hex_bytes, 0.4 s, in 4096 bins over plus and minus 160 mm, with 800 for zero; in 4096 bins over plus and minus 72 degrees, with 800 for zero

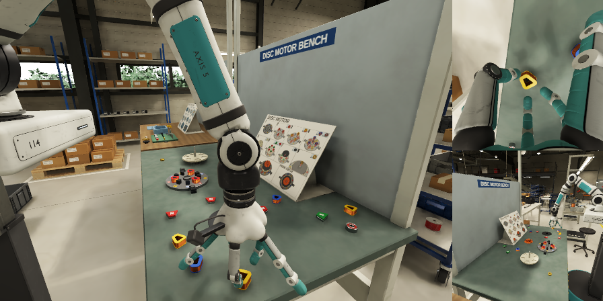R 28 348 332, 4 100 -4, 28 3 96, 50, tips 0 -33 146, 113 -37 129, 19 26 146, -19 27 146, -111 -36 131. Base. Camera 389, 0 28 96, 100 1 0

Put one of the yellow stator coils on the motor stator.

7FD7FD80B80080380EAF3800800800800800800800800800800800800800800800800800800
